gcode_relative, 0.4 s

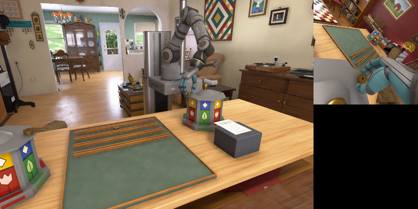R 475 -124 165, 0 0 -100, 12 -99 0, 31, tips 13 17 104, 20 61 105, 6 61 105. Base. Camera 1178 -589 381, -87 38 -32, 40 92 -2

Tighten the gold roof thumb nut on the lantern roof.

G91 G1 X0.2 Y1.4 Z-0.6 A0.1 B0.1 C34.5 S30.4
